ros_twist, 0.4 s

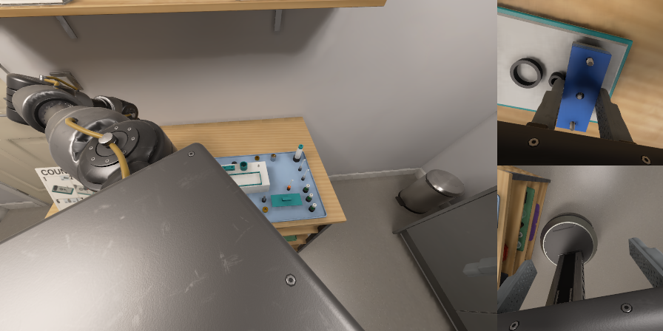R 408 -206 393, 0 0 -100, 0 -100 0, 110. L 67 758 52, 0 0 -100, 85 -52 0, 37. Base. Head 52 54. Camera 96 58 732, 37 46 -81, 78 -62 0

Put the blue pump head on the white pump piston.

right_twist: {linear: {x: 0.000, y: 0.000, z: 0.000}, angular: {x: 0.00, y: 0.00, z: 0.00}}
right_gripper: {position: 0.110}
left_twist: {linear: {x: 0.000, y: 0.000, z: -0.001}, angular: {x: 0.00, y: 0.00, z: 0.00}}
left_gripper: {position: 0.049}
cmd_vel: {linear: {x: 0.000, y: 0.000}, angular: {z: 0.000}}
head: {pan: 0.00, tilt: 0.00}
